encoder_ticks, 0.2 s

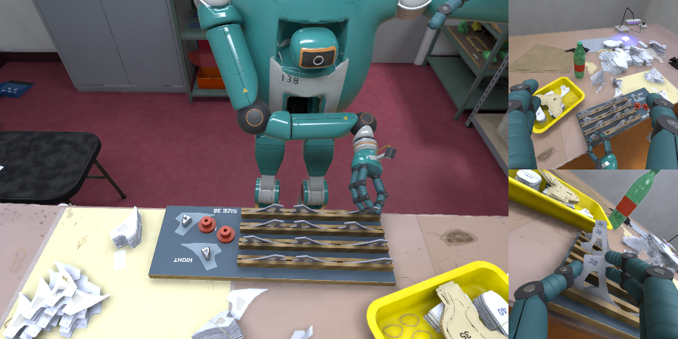R joints 49 -8 -82 79 -37 -96 146, 415 156 78, 96 -2 -27, 15 -81 57, 26, tips 0 -21 146, 12 22 147, -12 23 147. L joints 49 83 11 136 -92 77 -47, 405 221 496, 76 -41 -50, -44 -90 7, 126, tips 0 75 145, 12 -74 147, -12 -74 147. Torso joints 481. Base. Camera 881 -97 716, -67 -4 -74, -5 100 -1
2603,1956,1116,2948,1625,956,3714,26,0,-21,146,12,22,147,-12,23,147,2610,2996,2171,3592,1006,2921,1517,126,0,75,145,12,-74,147,-12,-74,147,481,0,0,2048

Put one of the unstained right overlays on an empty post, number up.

2606,1958,1120,2956,1627,953,3706,23,0,-19,146,12,20,147,-12,21,147,2609,2995,2172,3592,1006,2921,1517,126,0,75,145,12,-74,147,-12,-74,147,481,0,0,2048
